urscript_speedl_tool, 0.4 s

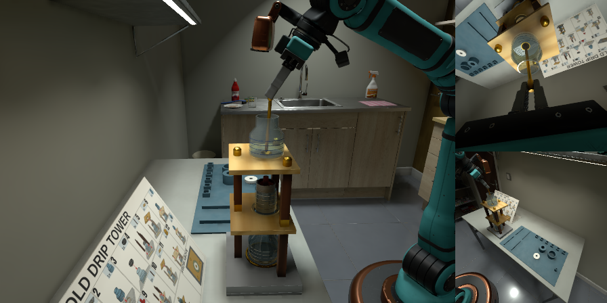R 97 82 630, -52 85 14, -25 0 -97, 12. Camera 562, -1 33 94, 100 2 0

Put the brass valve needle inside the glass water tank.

speedl(in_tool([0.012, 0.000, 0.020, 0.00, 0.00, 0.00]), a=5)
rq_move(236)
